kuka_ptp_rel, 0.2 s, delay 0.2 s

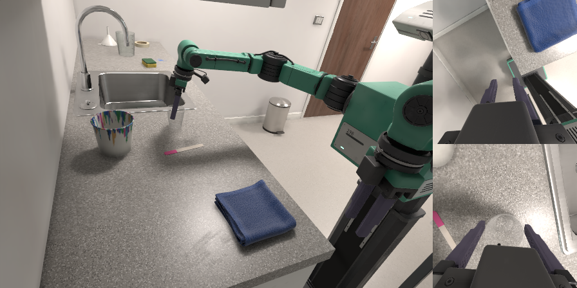R joints 97 66 -94 65 89 -84 18, 517 -525 68, 17 -6 -98, -35 -94 0, 79. L joints 101 60 -68 132 116 -109 57, 354 160 173, -1 0 -100, -34 -94 0, 30. Torso joints 748. Camera 749 336 507, -38 -75 -54, -92 37 12

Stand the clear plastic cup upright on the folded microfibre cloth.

R: PTP_REL {A1 -0.12, A2 -0.03, A3 0.01, A4 -0.14, A5 0.08, A6 0.03, A7 -0.11}
R: GRIP(74.0)
